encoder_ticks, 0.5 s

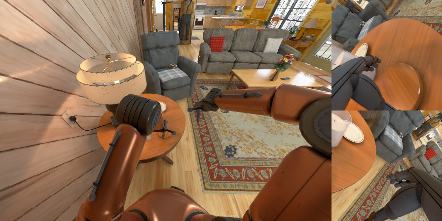R joints 1 18 8 112 -62 25 51, 516 -167 229, 0 0 -100, 100 0 0, 81, tips 13 -10 103, 18 89 104, 3 90 105, -11 90 102. L joints -36 58 -28 107 18 -11 -5, 540 20 33, 1 0 -100, -99 11 -1, 81, tips 12 30 90, 18 -107 93, 3 -106 94, -11 -107 91. Torso joints 10. Camera 63 2 685, 73 2 -69, 2 -100 0
2055,2250,2140,3326,1345,2337,2631,81,13,-10,103,18,89,104,3,90,105,-11,90,102,1635,2702,1724,3260,2252,1923,1987,81,12,30,90,18,-107,93,3,-106,94,-11,-107,91,10

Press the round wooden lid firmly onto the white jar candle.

2054,2251,2140,3326,1344,2337,2631,81,13,-10,103,18,89,104,3,90,105,-11,90,102,1652,2705,1737,3257,2244,1915,1987,81,12,27,94,18,-105,94,3,-106,95,-11,-105,93,10
